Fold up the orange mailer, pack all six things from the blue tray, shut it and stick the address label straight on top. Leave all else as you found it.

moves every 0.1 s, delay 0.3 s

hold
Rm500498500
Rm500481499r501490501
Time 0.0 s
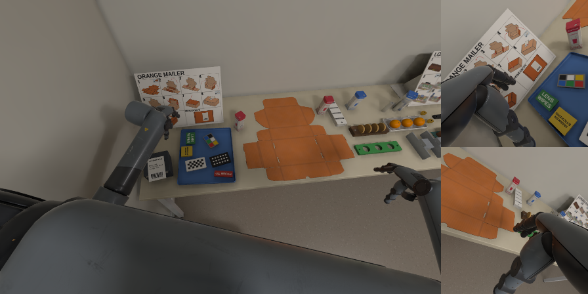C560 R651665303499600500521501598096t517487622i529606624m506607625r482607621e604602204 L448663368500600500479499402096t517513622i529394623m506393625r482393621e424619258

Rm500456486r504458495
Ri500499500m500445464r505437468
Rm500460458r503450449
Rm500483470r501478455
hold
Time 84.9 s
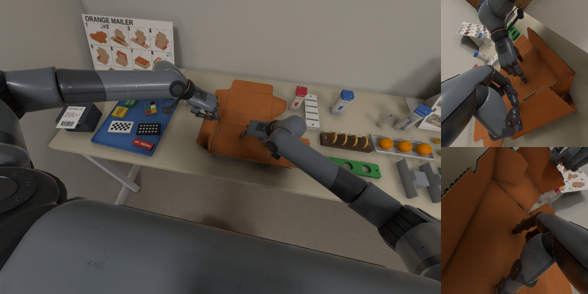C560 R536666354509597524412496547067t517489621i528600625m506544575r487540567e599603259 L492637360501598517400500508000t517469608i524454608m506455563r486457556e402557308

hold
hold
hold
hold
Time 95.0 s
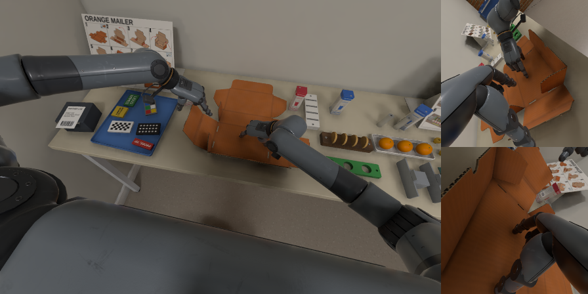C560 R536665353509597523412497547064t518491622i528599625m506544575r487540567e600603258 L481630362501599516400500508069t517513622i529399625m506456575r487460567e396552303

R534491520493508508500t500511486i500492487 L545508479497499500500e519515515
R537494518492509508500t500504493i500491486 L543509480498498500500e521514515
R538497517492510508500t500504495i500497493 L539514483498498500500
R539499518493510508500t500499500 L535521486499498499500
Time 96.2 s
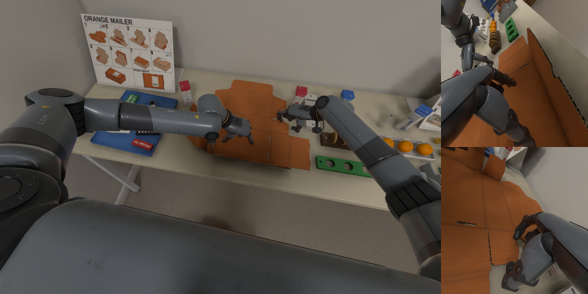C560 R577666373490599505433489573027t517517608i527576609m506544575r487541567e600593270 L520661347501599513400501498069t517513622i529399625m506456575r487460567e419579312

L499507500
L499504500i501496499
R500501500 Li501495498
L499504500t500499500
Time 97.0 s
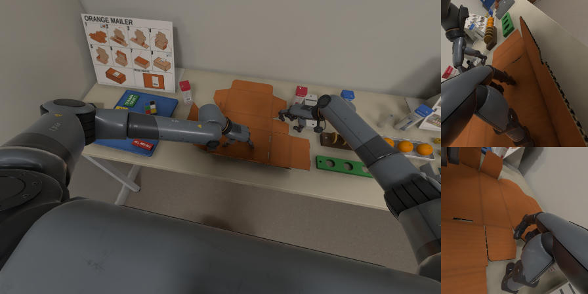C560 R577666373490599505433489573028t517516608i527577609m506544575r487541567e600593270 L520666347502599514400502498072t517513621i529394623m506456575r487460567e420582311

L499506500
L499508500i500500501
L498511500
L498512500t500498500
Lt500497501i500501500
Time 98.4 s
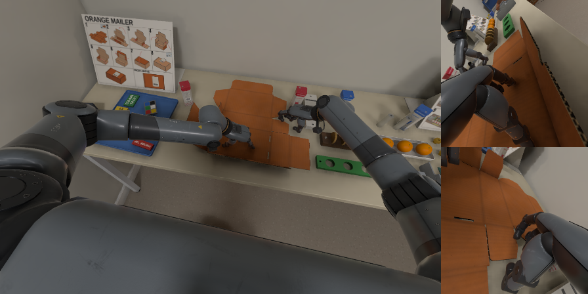C560 R577668374491599506432489573028t517516608i527577609m506544575r487541567e599594272 L521667348504599514400504498074t516517619i529396624m506456575r487460567e421583312

hold
L496516500
Lt501501500
hold
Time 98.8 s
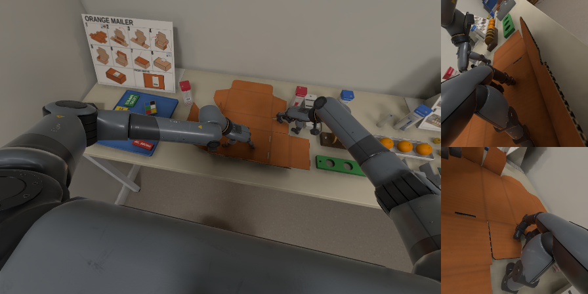C560 R576670374491599506432490573028t517516608i527577609m506544575r487541567e597594273 L521667348504599514400504498074t516516619i529395624m506456575r487460567e421583312

hold
R501503503
R501504504 Lt502501500
R501504504
R501504503499500501500 Li500498499
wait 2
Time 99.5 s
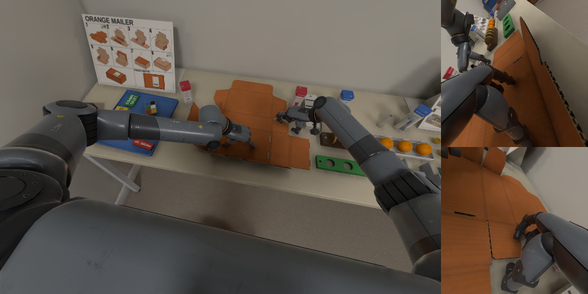C560 R577670375491599506432490573028t518516608i527577609m506544575r487541567e597594274 L521667348504599514400504498074t516516619i529395624m506456575r487460567e421583312

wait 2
Rt499500500 Li500500499
Li500501500
Li500503501
Rt498500501 Lt502500500i499505502
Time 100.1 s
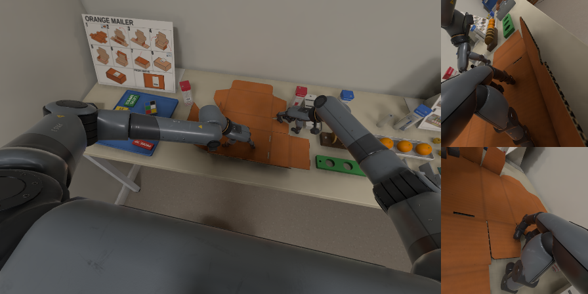C560 R577670375491599505432490573028t518516608i527577609m506544575r487541567e597594275 L521667348504599514400504498075t516517619i529394623m506456575r487460567e421583312

Li499507503
Li499509503
Li499510502
Li499510502
R499505503 Li499510502
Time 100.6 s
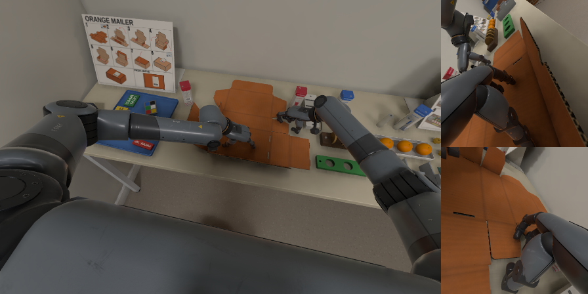C560 R577670375491599505432490573028t517516608i527577609m506544575r487541567e597594275 L522667348504599514400505498075t516517619i529395624m506456575r487460567e421583312

R495504503 Li499511503
R491504504 Lt503499501i499513503
R488504505t500499500 L494516501i499514503
R489503504t501499500
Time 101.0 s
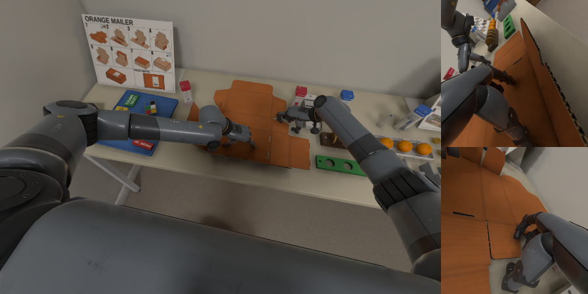C560 R576670375491599505432490573028t517516608i527577609m506544575r487541567e596594275 L522667348505599514400505498075t516518618i529396624m506456575r487460567e421583312

R494501503 L493516501500499505500
R495499502t503500500
R496497502t504501500 Lt502498501
R498497502
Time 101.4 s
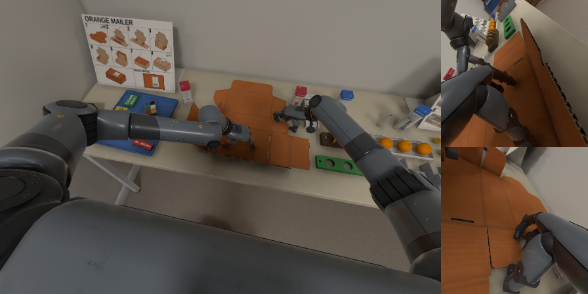C560 R573670376491599505432490573029t514515608i527577609m506544575r487541567e595594275 L522667348505599514400506498076t517519618i529397624m506456575r487460567e421583312

R503499501t505502500
R505502500500500500500t505502499
R504508500
R501509501
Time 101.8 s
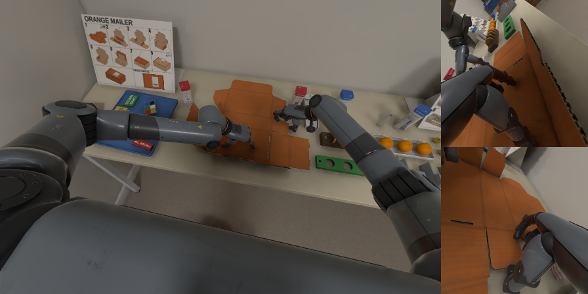C560 R573668375491599505432490573029t516515608i527577609m506544575r487541567e596594274 L521667348505599514400506498076t517519618i529397624m506456575r487460567e420583312

R498506502t499500500 L493517501
R496503503t498500500
R494503504
R493499504t499500500
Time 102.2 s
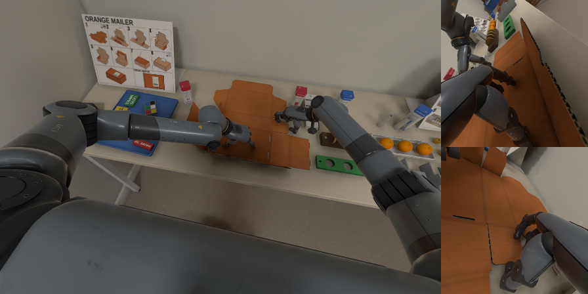C560 R574670375491599505432490573028t520516607i527577609m506544575r487541567e595594275 L522667348505599514400506498075t517519618i529397624m506456575r487460567e421583312

R493491504t499500500
R492483505t500501500
R489479505
R486480505t501502499
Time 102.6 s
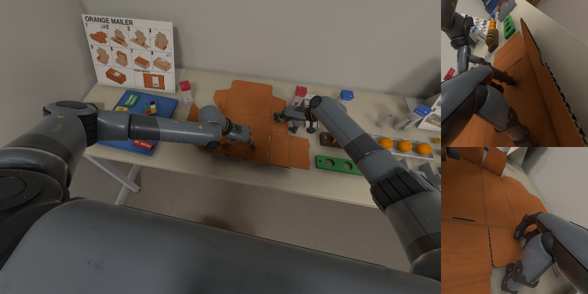C560 R573669375491599505432490573029t516515608i527577609m506544575r487541567e596594274 L522667348505599514400506498076t516519618i529397624m506456575r487460567e421583312

R484483506t502503499e505494501
R482485507 Lt501498501
R479488507t503503499
R477493507501500501500
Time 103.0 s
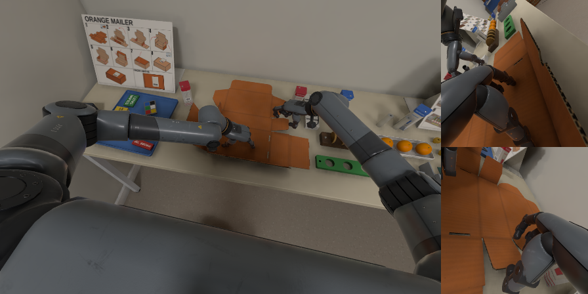C560 R569660376491599505432490573030t515514608i527577609m506544575r487541567e599592273 L521667348505599514400506498076t517519618i529397624m506456575r487460567e421583312

R474500508503500501500
R473509508504500501500t502502500
R473511508t502501500
R473514507501501500500t501500500
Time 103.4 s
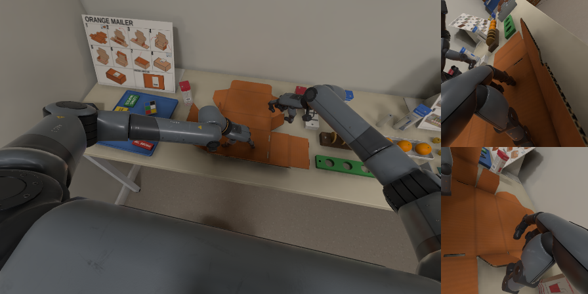C560 R562655378491599507432489572027t517516607i527577609m506544575r487541567e598592275 L522667348505599514400506497076t517519618i529397624m506456575r487460567e421584312

R474517508
R477523507m500499500
R479525507
R485522506t500500501
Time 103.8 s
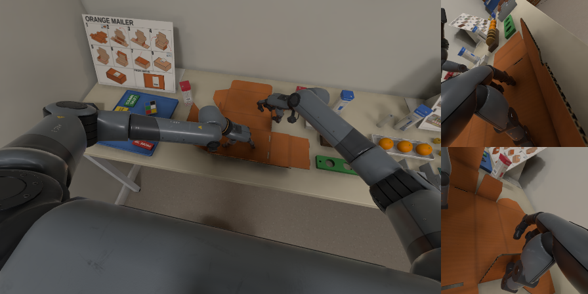C560 R550658381491599510432486572027t518517607i527577609m506544575r487541567e592595277 L522667348505599514400506497076t516519618i529397624m506456575r487460567e421584312

R493513504t499499501 Lt501498501
hold
hold
L494517500
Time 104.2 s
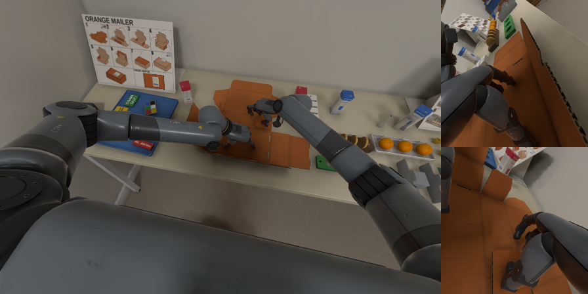C560 R543667382491599510432487573027t519517608i527577609m506544575r487541567e585597280 L522667348505599514400506498076t516519618i529397624m506456575r487460567e421583312

Rt499499500
R502501502500499499500t499503500i500497500
R505496502501496497500t499505500i499495500
R507490502501492494500
R508488502501491493500t500503500i499495500
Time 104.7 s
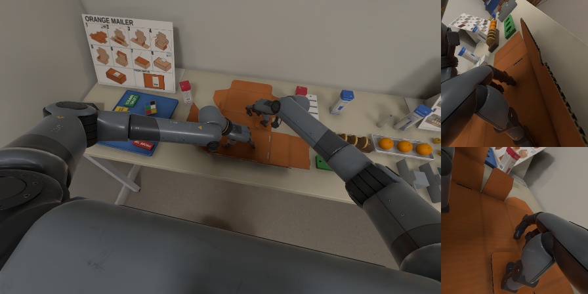C560 R543667382492599510432487572027t517517608i527576609m506544575r487541567e585597279 L522667348506599514400506497076t516519618i529397624m506456575r487460567e421584312

R508490502502491493500t500502500i499495500
R509493501502491493500t500502500i499495500
R510495501502491493500t500502500i499495500
R511498501502491492500t500503500i499495500
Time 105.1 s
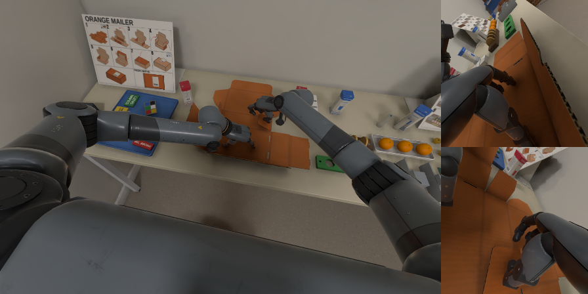C560 R546662382500599512423492563018t517522608i526570609m506544575r487541567e588594280 L522667348506599514400506497076t516519618i529397624m506456575r487460567e421584312

R510499502502491492500t500503500i499495500
R511499502502491493500t500504500i500495500
R511500501502491493500t500504500i500495500
R511500500503491493500t500504500i500495500
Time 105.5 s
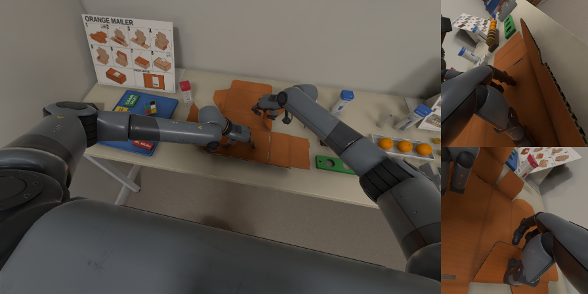C560 R550660382509598517415499552012t517525608i525563609m506544575r487541567e591591281 L522667348506599514400506497076t516519618i529397624m506456575r487460567e421584312

R512501500503491493500t500504500i500495500
R514502500504491494500t500503500i500495500
R514502499504491494500t500503500i500500499
R515504498504492494500t500504500i500500499
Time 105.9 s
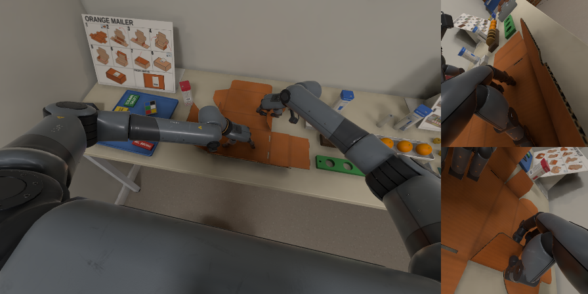C560 R555659382517596523409506540004t517530608i525557609m506544574r487541567e593589281 L522667348506599514400506497076t516519618i529397624m506456575r487460567e421584312

R514505498503492494500t500505500 Lt501498501
R509506499t500505500i500499500
R505507500500498499500t500504500
Rt500504500
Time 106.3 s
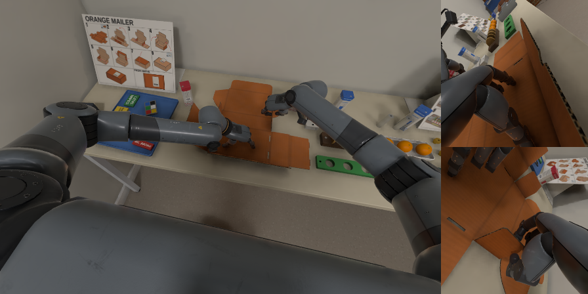C560 R560657381521592532405512529000t517534608i525559609m506543573r487541567e597588279 L522667348505599514400506497075t516519618i529397624m506456575r487460567e421584312

Rt500504500
Rt500504499i500499499
Rt500499499i500498499
Rt501502497i500494497m500501501r500500498
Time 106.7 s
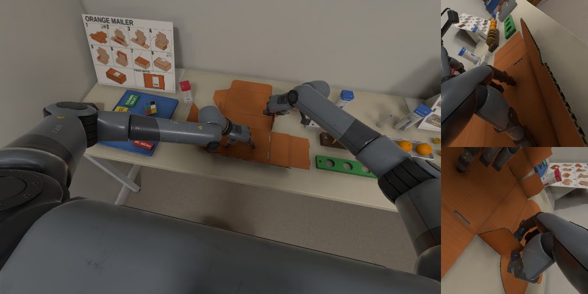C560 R561657381521592533405512527000t517539608i525559610m506543573r487541567e597588279 L522667348506599514400506497075t516519618i529397624m506456575r487460567e421584312

Rt501507495i499489494m500501498r500500497
R501504497t502513493i499486491m500500497r500500497
R499498490t502512494i499487492m500500497r500500497
R497494483m500500497r500500497e517498486
